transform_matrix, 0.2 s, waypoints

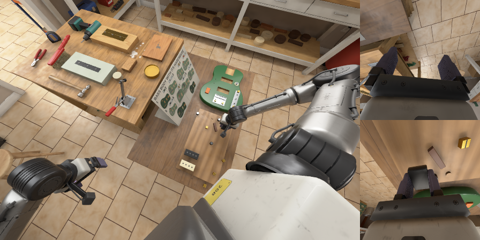R 185 -406 77, 0 0 -100, 90 44 0, 35. L 400 239 315, 0 0 -100, 0 100 0, 94. Base. Camera 201 -36 807, 26 -23 -94, -66 -75 0
right matrix: -0.442 0.897 -0.001 0.185 0.897 0.442 -0.004 -0.406 -0.004 -0.002 -1.000 0.077; gripper: 0.035
left matrix: -1.000 0.000 0.001 0.400 0.000 1.000 0.000 0.239 -0.001 0.000 -1.000 0.315; gripper: 0.094
base: 0.000 0.000 0.000

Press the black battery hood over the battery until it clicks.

right matrix: -0.442 0.897 0.000 0.239 0.897 0.442 -0.003 -0.430 -0.003 -0.002 -1.000 0.084; gripper: 0.000
left matrix: -1.000 0.000 0.000 0.400 0.000 1.000 0.000 0.240 0.000 0.000 -1.000 0.315
